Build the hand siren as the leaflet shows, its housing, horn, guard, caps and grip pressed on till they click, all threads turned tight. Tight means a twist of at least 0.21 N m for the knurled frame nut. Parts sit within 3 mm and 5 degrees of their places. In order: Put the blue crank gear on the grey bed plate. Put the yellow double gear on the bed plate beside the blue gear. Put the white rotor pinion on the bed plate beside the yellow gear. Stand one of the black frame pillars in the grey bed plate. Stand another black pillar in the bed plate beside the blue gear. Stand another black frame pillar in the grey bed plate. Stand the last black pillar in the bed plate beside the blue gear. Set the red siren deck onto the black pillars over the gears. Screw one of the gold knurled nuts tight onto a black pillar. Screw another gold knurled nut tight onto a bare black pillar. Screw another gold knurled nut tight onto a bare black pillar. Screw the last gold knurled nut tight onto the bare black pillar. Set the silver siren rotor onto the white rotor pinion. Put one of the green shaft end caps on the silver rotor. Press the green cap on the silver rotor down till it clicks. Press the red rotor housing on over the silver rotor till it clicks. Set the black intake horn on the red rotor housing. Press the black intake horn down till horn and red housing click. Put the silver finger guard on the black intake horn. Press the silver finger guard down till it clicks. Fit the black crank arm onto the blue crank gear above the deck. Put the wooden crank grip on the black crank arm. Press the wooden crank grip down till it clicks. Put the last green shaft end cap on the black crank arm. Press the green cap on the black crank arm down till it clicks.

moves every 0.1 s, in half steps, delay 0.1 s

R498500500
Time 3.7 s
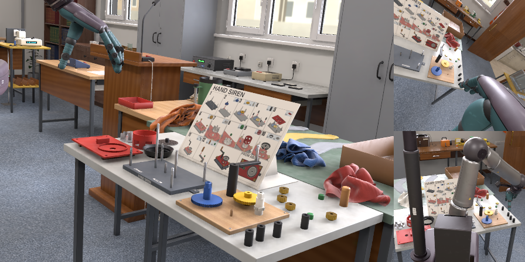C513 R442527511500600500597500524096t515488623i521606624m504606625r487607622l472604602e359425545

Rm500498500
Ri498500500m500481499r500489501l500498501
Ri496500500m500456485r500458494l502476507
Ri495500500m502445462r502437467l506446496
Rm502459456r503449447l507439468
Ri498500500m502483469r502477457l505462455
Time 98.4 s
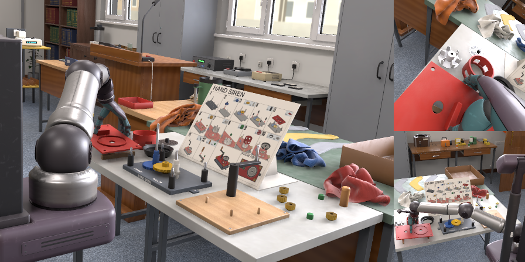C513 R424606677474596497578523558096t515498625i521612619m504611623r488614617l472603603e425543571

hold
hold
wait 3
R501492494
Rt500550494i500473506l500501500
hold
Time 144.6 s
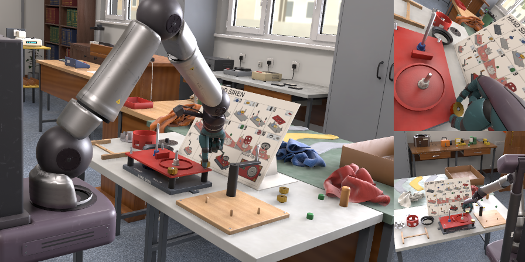C513 R512602595500600501503499600017t515524624i515568625m507545563r490542556l478542551e477497507

R489500443m499498507r500499506l500499503
R535500441t500499500m499500506l501499506
R573500469m499500505r500499503l501499504
R585500505r500500502l501499504
R580500546i495495499m500500502r500500502
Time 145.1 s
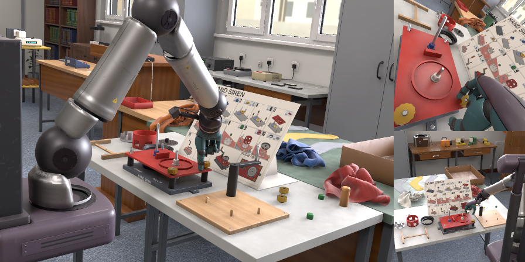C513 R511602588499600501500499600025t515521624i521579627m506543573r490540563l479539558e479497502

R553498572499506496500i494485498r500500502
R484496583i499492499r500500502
R443494572i500499500
R421496532
R416498490
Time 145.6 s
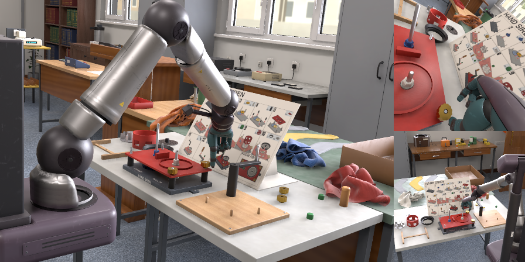C513 R517602601501600501503499600025t508517624i515571625m506543574r490540565l479539559e480500512

R429500449t513507501
R452502421t524509502
R508502416t517513500
R553504427t502503500e515500460
R578502464t497499500e527516489
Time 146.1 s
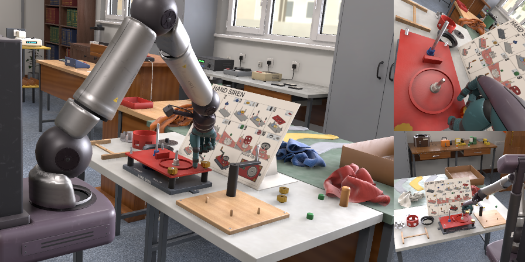C513 R508603590501600501503499600018t520524624i515572625m506543574r490540565l479539559e477496502

R585498505
R580498544
R561498571t499499500i494490499
R486498582i498492499
R445494572i500498500
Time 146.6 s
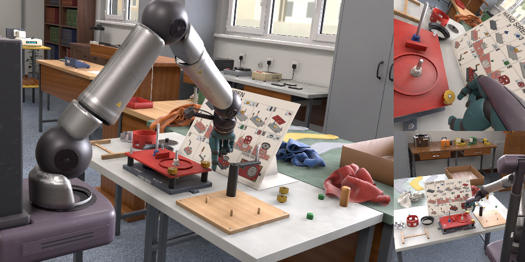C513 R521603596500600501502499600020t516522624i515572625m506543574r490540565l479539559e482501509

R419494532
R416498490i500501500
R429500449t512506501
R452502421t524508502
R505502415t520513500
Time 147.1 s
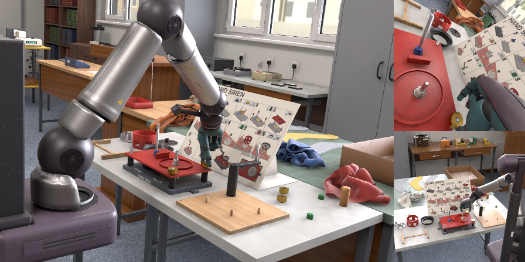C513 R507602597501600501502499600025t510517625i515572625m506543574r490540565l479539559e476496506

R553504425t503503500
R578502464t497499500
R585498505t494498500i499498500
R580498546i497495499
R559498571i495488499
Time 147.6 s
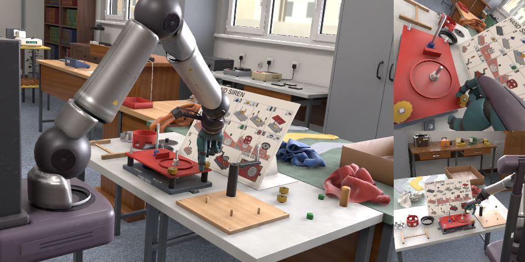C513 R516602590500600501500499600026t516522624i518584626m506543574r490540565l479539559e481499504

R486498582i498491499
R443494572i499499500
R419494532
R416498490t503501500
R429500449t513505501
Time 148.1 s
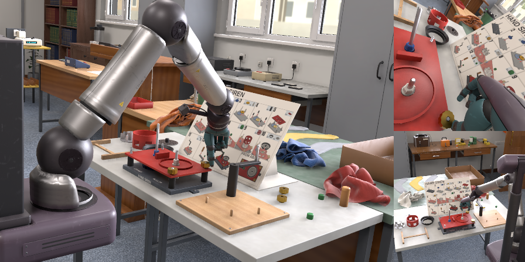C513 R514603602502600501503499600024t499518623i515571625m506543574r490540565l479539559e479499511

R452502419t524505503
R501502415t524512501
R553504425t504503500e515500458
R578502464t497500500
R585500505
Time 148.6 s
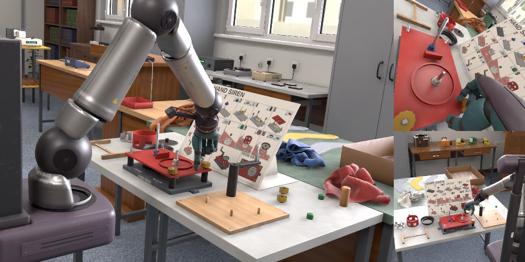C513 R510603588500600501501499600020t520523624i517574626m506543574r490540565l479539559e478496501

R580498546t497499500i497497499
R555498572i494488499
R486496582i498492499
R443494572i499498500
R421496532i500501500
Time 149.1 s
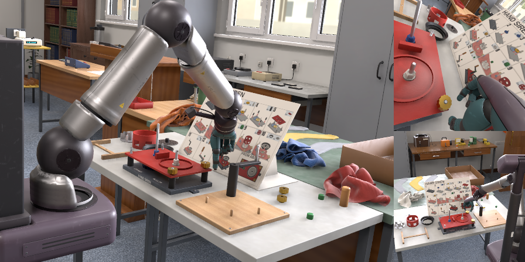C513 R519603599500600501503499600020t515522624i515571625m506543574r490540565l479539559e481501511

R416498490
R429500449t513506501
R450502422t523507502
R504500417t520513500
R553502427t503503500
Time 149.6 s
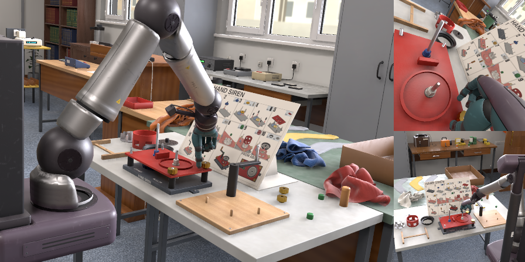C513 R506603594501600501502499600021t516522625i515572626m506543574r490540565l479539559e476496503

R578502464t497499500
R579500502
R550500530i497495499
R507500541i495487499
R464498537i498488498
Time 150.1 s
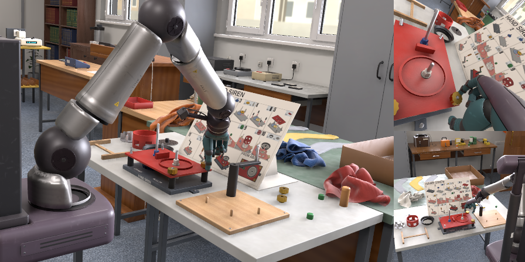C513 R518603591500600501502499600022t516522624i516575626m506543574r490540565l479539559e481499504

Ri498494499
Ri499498499
hold
Ri500501500
Ri500502501
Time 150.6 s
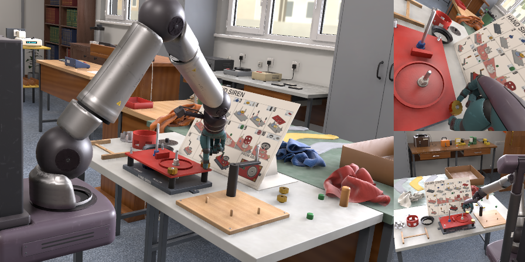C513 R514603595501600501503499600019t516522624i515570625m506543574r490540565l479539559e480498506

R498498498
hold
R496498501
hold
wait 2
R492498503
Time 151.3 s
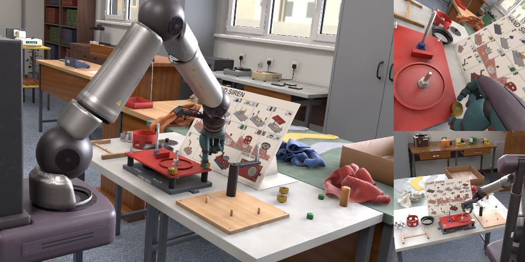C513 R513603595501600501503499600020t516522624i515572626m506543574r490540565l479539559e479498506

R482498504
R466500488
R459500463
R491502443
R535500441e508498467
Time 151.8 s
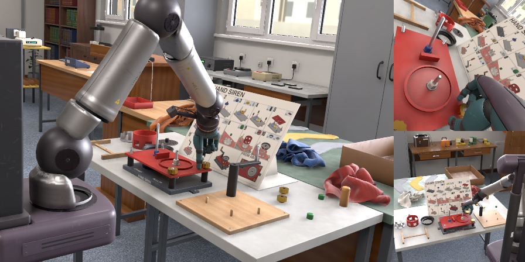C513 R508603591501600501503499600020t516522624i515572626m506543574r490540565l479539559e477496503

R571500469e527514491
R585500505
R582498546i496498499
R568498576
R537496584i491502499
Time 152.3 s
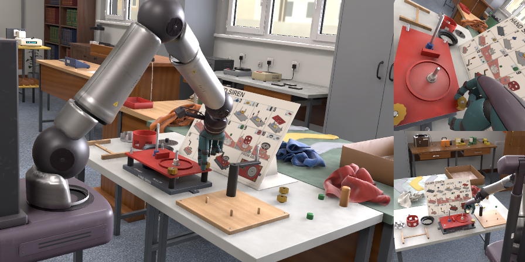C513 R519602594501600501501499600021t515522624i517574626m506543574r490540565l479539559e482500506

R455500574
R420494534i500499500
R414498491t501500500
R429500447t510501500
R451502417t521499502
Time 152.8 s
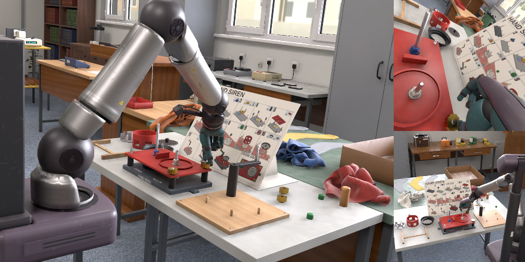C513 R510602599502600501502499600022t496520621i515572625m506543574r490540565l479539559e477498509

R499508411t525502503
R553508427t508500501
R578502466t499500500
R583500506t496500500i499499500
R580498546i497497499
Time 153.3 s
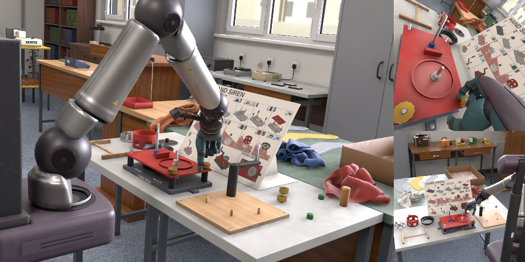C513 R511603589499600501499499600022t517522624i522575626m506543574r490540565l479539559e480498501

R566498572i493496499
R498498579i496490499
R445494572i499498500
R419494532
R418498492
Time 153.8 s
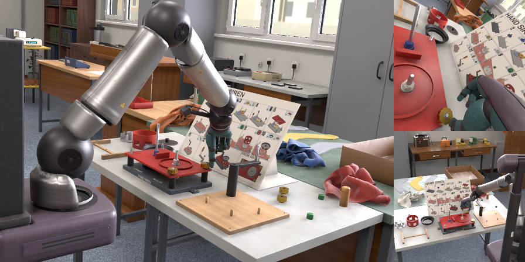C513 R516603602501600501503499600024t505518624i515572625m506543574r490540565l479539559e481501511

R448500458t511505501
R482502440t522504502e492484465
R514508454t526505502
R530512480t519501501
R524500499t501499500
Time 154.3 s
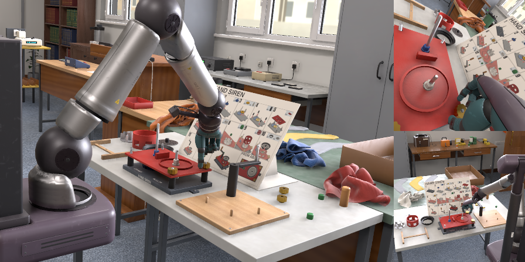C513 R512603594501600501502499600019t522524624i515572625m506543574r490540565l479539559e479498506

Rt494498500
R502498498t492498500
hold
hold
hold
hold
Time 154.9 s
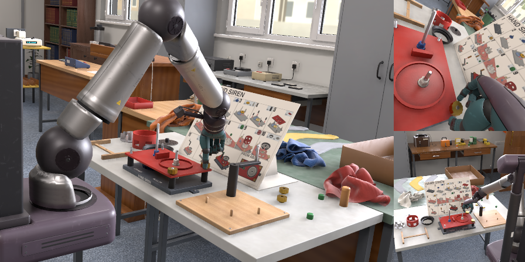C513 R514603595501600501503499600020t515522624i515572625m506543574r490540565l479539559e479498506

R500498498
R502498498
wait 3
R498502498t500504500i500495500
R496504501500502500500
R496504501500516500500t500504500i500495500
R498500498500532500500t500504500i500495500
R498498498500544500500i500495500
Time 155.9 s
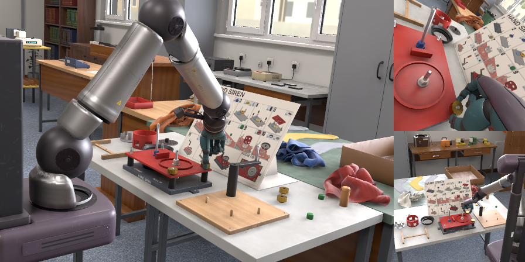C513 R514604595501600501508499600014t515526624i515567625m506543574r490540565l479539559e478497508

R498498498500548500500t500504500i500499500
R500500498500550500500t502518495i503480493m500500499r500501499l500500499
R500500498500550500500t505537484i507463481m500500497r500500497l500500497
R500500498500550500500t509549471i511452468
R499498496500548498500i510453469m500500497r500500497l501500497
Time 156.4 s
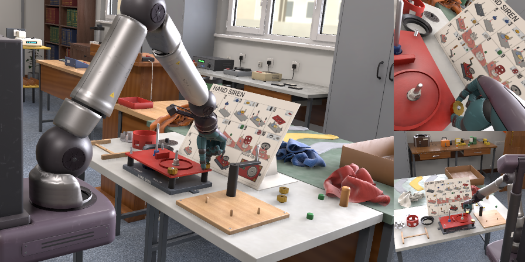C513 R513604595500600500542500591010t512529624i516564625m506543572r490540564l479539558e464494516

R501498496500550498500t512549471i510453469m500500497r500500497l501501498
R502498498500550498500t513547472i510451468m500500497l501501498
R504496499500550498500t514545473i510450468m500500497r500500497l500500498
R504496498500548498500
R504496498500540498500t516546472m500500497r500501497l500500498
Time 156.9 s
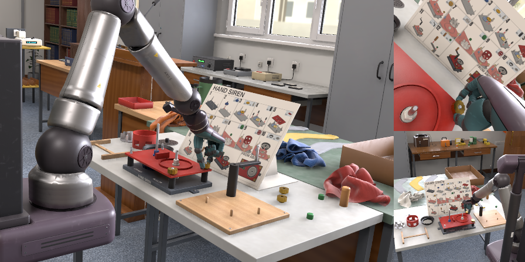C513 R513604595501600500572499570008t508531623i517566625m506544567r491540559l479540554e444495530

R504496498500530500500
R505496495500522500500t517546472m500500497l500501498
R505496495500518500500t518546472m500501498r499501499
R505496495498518498500
R503496496498518498500
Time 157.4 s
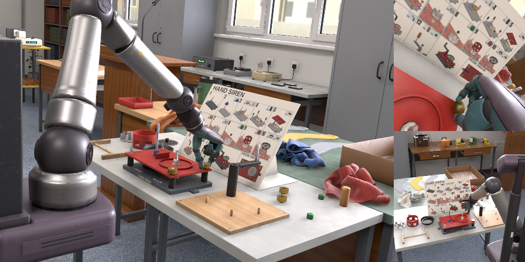C513 R513604595501600501584499554008t508532623i517566625m506544563r490541557l479541552e434498537

R503496496498518500500t519546472i510451469m500501499r500501499l500501499
R505496495500518500500
R505496495500518500500t520546471r500502499
R503496496500518500500
R503496496500518500500
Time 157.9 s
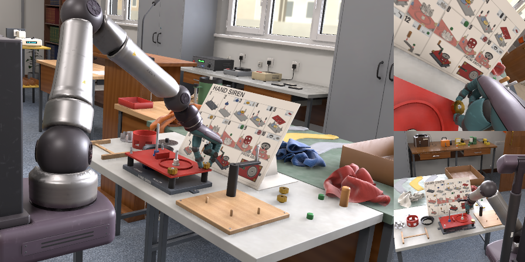C513 R513604595501600500590499544009t509531623i517566625m506545562r490543556l478542551e428502541

R503496496500520500500
R503496496498520500500t520547470i511451469
R503496496498520500500
R500498498500496500500
hold
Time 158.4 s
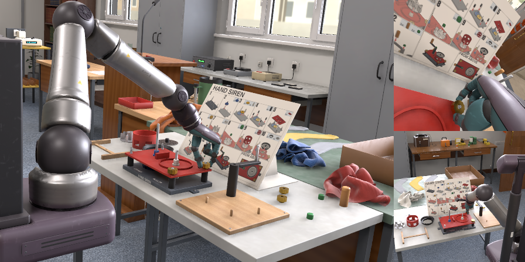C513 R513604595501600500594499533009t509531623i517566625m506545562r490543556l478542551e423505545

R501498496
Rt498534477i511452469
Rt492500504i509459473
Rt492496507
Rt492493508i508464478m500501498r500501498l500501499
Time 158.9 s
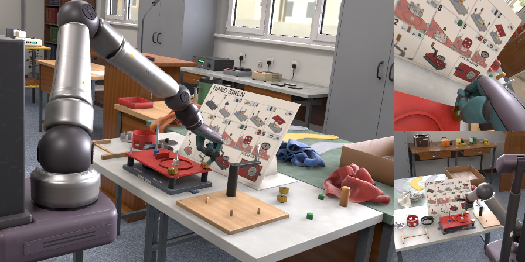C513 R515604597502600502593498538000t528570604i517556622m506545562r490543556l478542551e425504544

Rt491488510i506469483l500501498
Rt491483512i504476488m500501497l499501498
Rt490478513i502484492r499501498
Rt490472515i500491496m500501498l500501499
Rt490470514i499499499m500501498r500501498l500501499
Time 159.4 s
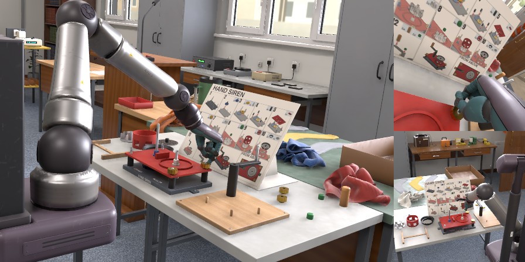C513 R514603597502600502593498538000t525558613i516558624m506546559r490544554l477543548e425504543

Rt494477509i499500500m500499502r500500501l501500501
Rt493478508i499500500m500499503r500499501l501498502
R494508485t491475507i499504500m500499507r500498505l501498503
Rt490472507i499509500m500498511r500497507l501497508
Rt490471507i499510500m500498512r500498510l501498506
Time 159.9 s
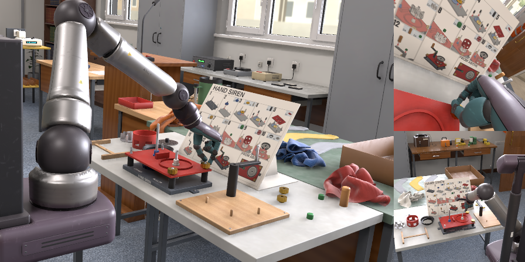C513 R514602597502600502593497537000t526548618i515564625m506545563r490542556l478541551e424503543

R496512484496490502500t487468507
R494512485496476502500t484465507l500500502
R494514483494464503500t482461506r500500502
R492514481494458503500t479458505m500501501l500500502
R491514479494456501500t477456502
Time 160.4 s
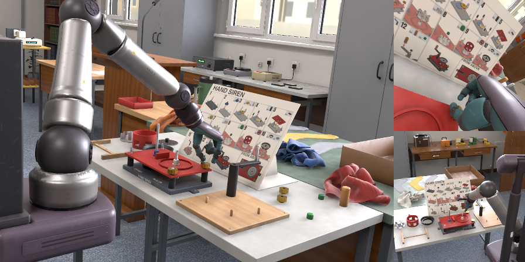C513 R513603596501600501587499549018t519525624i514573625m506543574r490540565l478540557e433498537

R497502492500454500500t497496500l501500502
R498498496500456500500t507514501
R499498496500456500500t510519501
R499496496500458500500l500499501
R499496494500458500500
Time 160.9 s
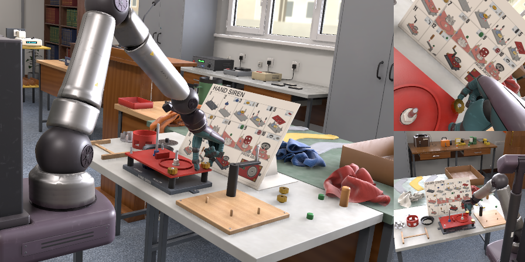C513 R513604594501600500566499575025t514518625i514573625m506544574r490540566l479540559e452493524

R498496496500458502500t501502500
R498496496500456502500
R498498496500456502500
R499498494500458500500
R497498494500458500500i500499500
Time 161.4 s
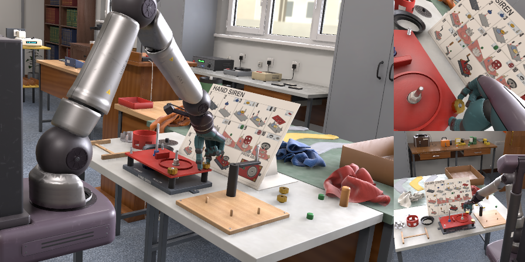C513 R512604594501600499539500592022t515521625i514574625m506544574r490540566l478539560e468494512

R497498494500458502500i500498500
R498496496500458502500
R499498496500458502500i501497500
R499498496500466500500
Ri501497500
